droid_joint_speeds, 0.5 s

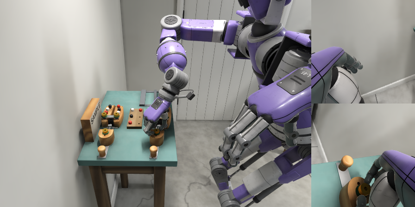R joints 124 20 -116 117 -139 54 -101, 442 64 46, 0 -1 -100, 78 63 -1, 13, tips 18 27 106, 17 66 107, 6 44 74, -10 40 66. L joints 130 120 -55 129 101 -92 21, 269 441 332, 0 0 -100, -98 -18 0, 96, tips 15 12 123, 21 -106 124, 4 -106 125, -13 -107 122. Torso joints 374. Base. Camera 438 709 573, 1 -85 -52, -100 -1 0

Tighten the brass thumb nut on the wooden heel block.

[0.44, -0.17, -0.52, -0.27, 0.88, -1.14, -1.35, 0.87, 0.000, 0.000, 0.000, 0.000, 0.000, 0.000, 0.000, 0.000, 0.000, 0.000, 0.000, 0.000, 0.00, -0.01, 0.01, 0.00, 0.00, -0.01, 0.01, 0.00, 0.000, 0.000, 0.000, 0.000, 0.000, 0.000, 0.000, 0.000, 0.000, 0.000, 0.000, 0.000, -0.002, 0.000, 0.000, 0.000]
